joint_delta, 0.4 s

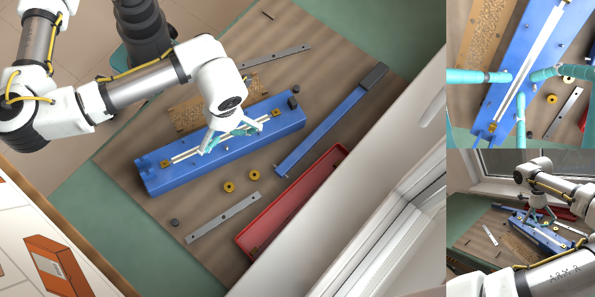R joints 107 61 -92 119 102 -93 91, 525 -260 82, -8 6 -99, 84 -53 -10, 30, tips 0 -21 168, 19 11 168, -19 11 168. Torso joints 239. Base. Camera 818 -594 1136, -24 27 -93, 82 57 -5

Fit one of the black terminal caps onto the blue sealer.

R529346499455513529825499t500500500i500500500m500499500 B500500500
